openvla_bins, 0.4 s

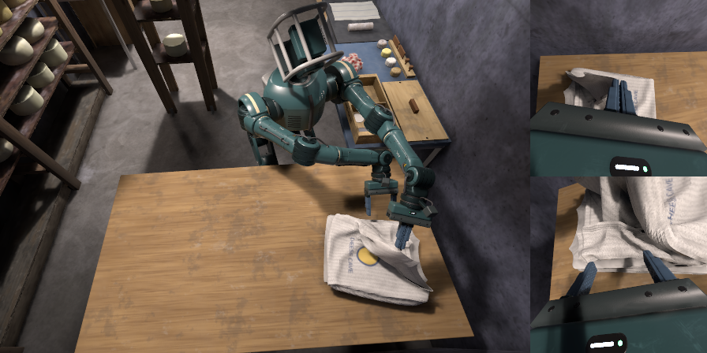R 445 135 1036, 7 98 17, -100 7 0, 83. L 409 204 813, -17 97 18, -97 -20 15, 2. Base. Camera 1060, -3 -52 -85

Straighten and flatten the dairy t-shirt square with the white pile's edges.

131 148 127 128 136 140 192 128 128 128 128 128 128 0 128 128 128
